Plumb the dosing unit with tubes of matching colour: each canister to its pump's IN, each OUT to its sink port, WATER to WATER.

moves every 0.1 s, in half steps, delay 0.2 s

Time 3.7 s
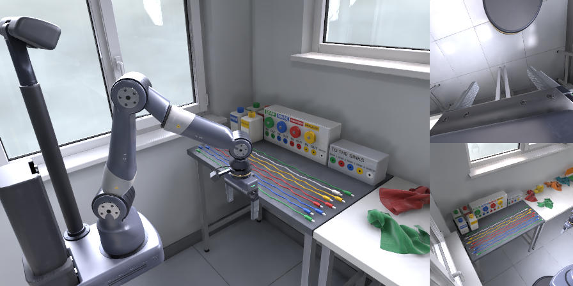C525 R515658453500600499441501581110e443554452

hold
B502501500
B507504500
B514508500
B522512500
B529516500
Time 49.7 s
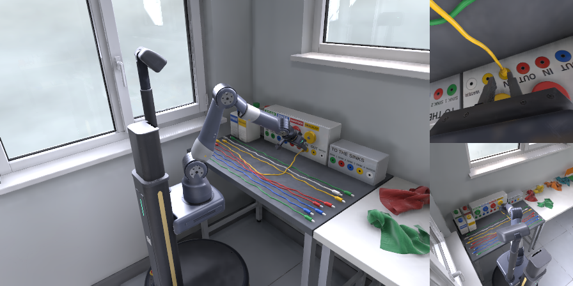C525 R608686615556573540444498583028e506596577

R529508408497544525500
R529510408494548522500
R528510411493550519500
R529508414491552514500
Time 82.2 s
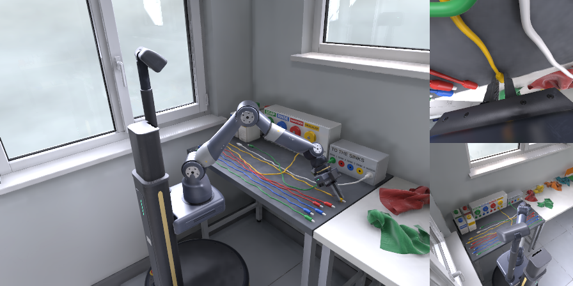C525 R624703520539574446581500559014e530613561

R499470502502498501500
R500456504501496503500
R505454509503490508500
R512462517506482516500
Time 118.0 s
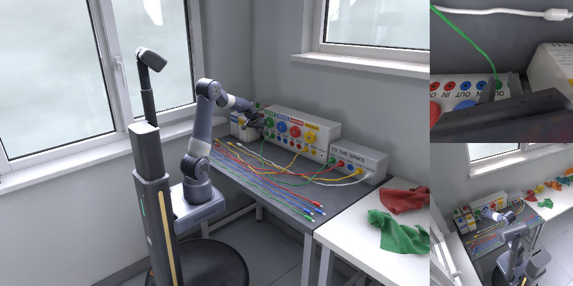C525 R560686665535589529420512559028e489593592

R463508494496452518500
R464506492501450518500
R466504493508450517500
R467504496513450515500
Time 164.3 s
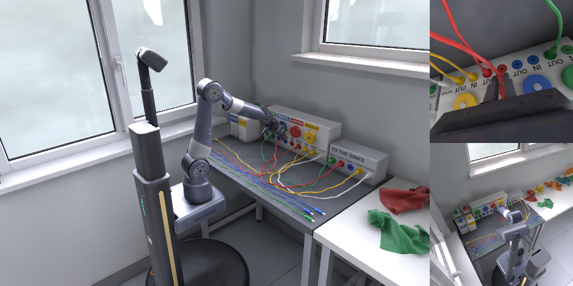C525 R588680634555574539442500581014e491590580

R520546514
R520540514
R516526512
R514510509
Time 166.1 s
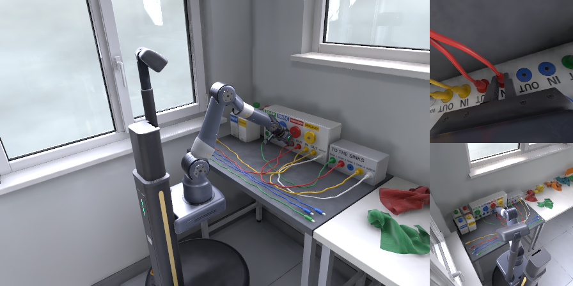C525 R597693641554575539442500581014e505597588

R525496518503502495500
R525496518
R525496518505500494500
hold
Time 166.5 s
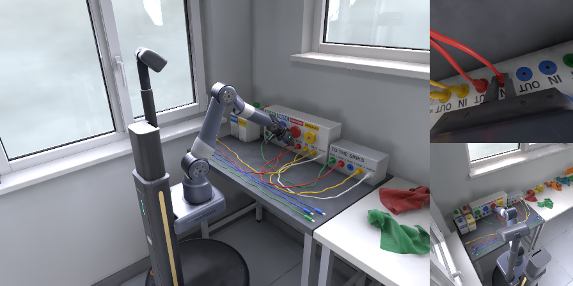C525 R598693642554575539442500581014e506598589

R526496516
hold
R524496515
R515498511503502495500
R505498503501502498500
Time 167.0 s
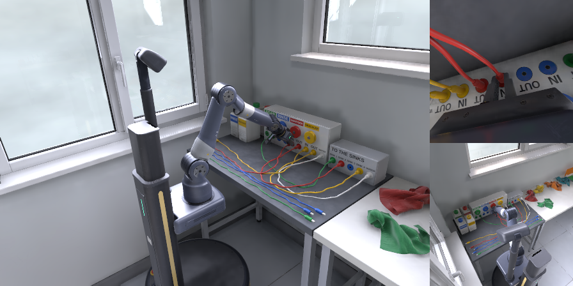C525 R598693642554575539442500581014e507598589

R498498499500502500500
R494498495499502502500
R494498495
R494498495499500502500
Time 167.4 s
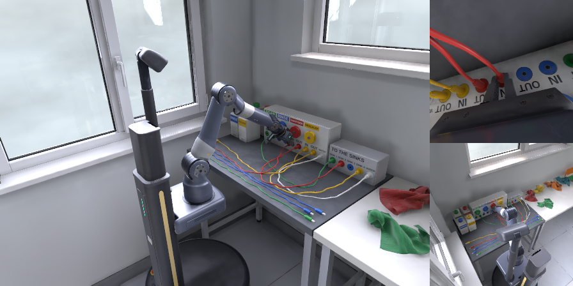C525 R598693642554575539442500581014e506597588

hold
hold
R499498497500500500500 B500500500
hold
hold
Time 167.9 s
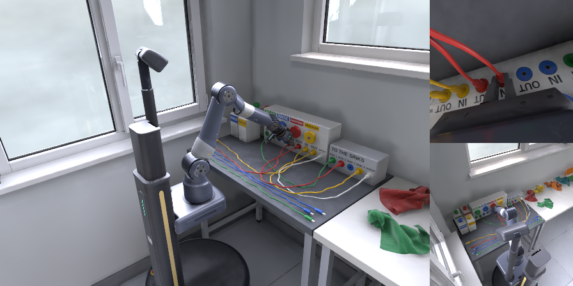C525 R598693642554575538442500581014e506597588

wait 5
R499498497500500500514
R495498496
R492498494
hold
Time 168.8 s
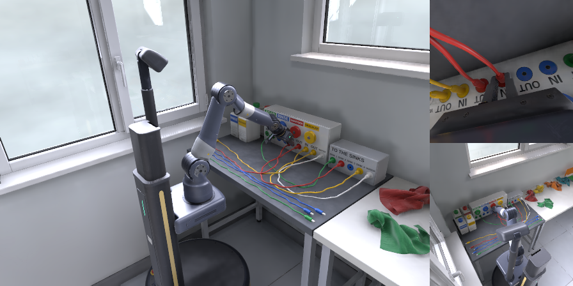C525 R598692641554575538442500581022e506597588

hold
hold
R498496499
R492488494
R483478490
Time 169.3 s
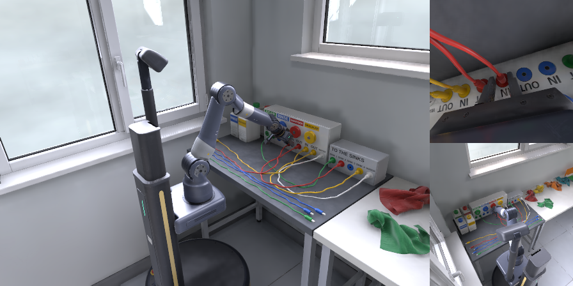C525 R597692641554575538442500581028e505597588

R469466486499496502500
R451460486497490501500
R427472495494480504500
R405488509491468505500
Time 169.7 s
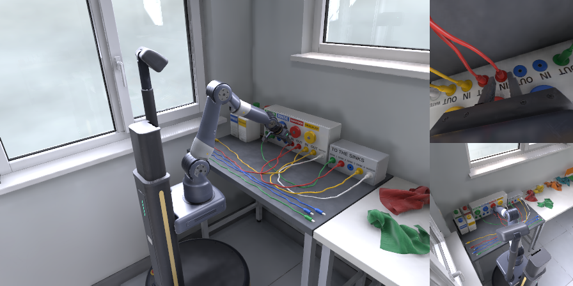C525 R592687639553576539440500580028e501594585

R392500518490458507500
R386508522489452508500
R383510525492450507500
R383508525495450506500
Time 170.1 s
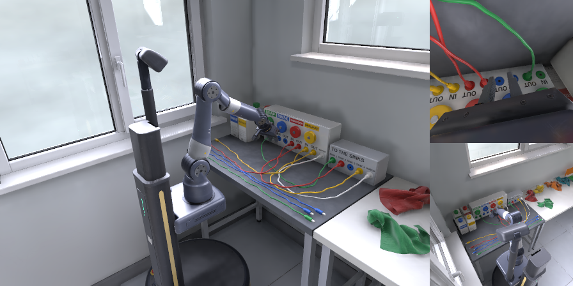C525 R571685641539580545422502562028e489590580

R378508525495448506500
R381508524497446505500
R382508522500446504500
R379508523502446505500
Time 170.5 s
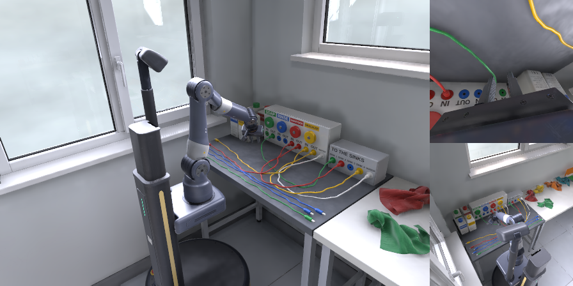C525 R545687647516584552404501529028e480588577

R379506523505448504500
R379506523507448503500
R382506522511448505500
R383506523514448504500
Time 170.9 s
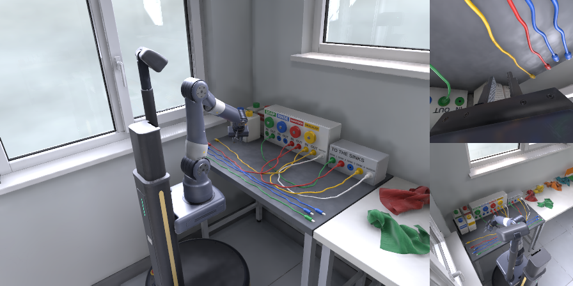C525 R519688652493583555401498490028e475587575

R386506522514450502500
R395504517514456504500
R426502512512468503500
R456502508508480502500
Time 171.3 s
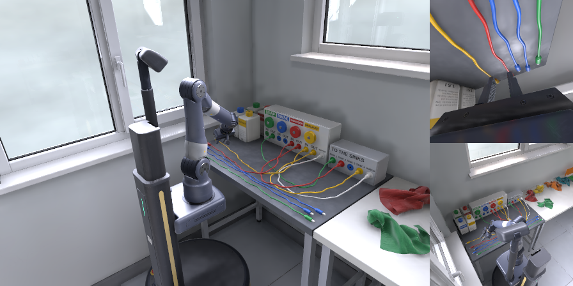C525 R494690656470578556411499454028e473587575

R479502503504490502500
R490500502
R496500500
hold
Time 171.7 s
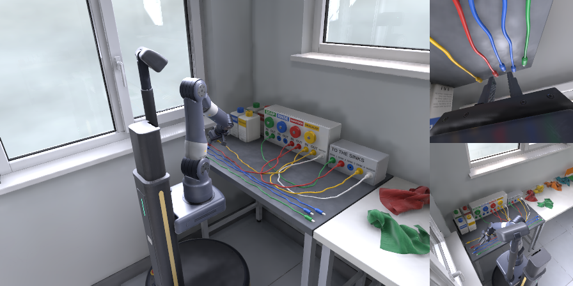C525 R485690658462574555418500443028e473587576

R501500498500498500500
hold
hold
R500500500
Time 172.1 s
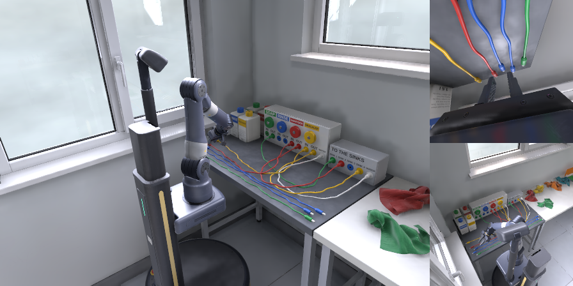C525 R485690658461574554419500442028e473587576

R495506506
R489514515
R478526527
R471534535500498500500
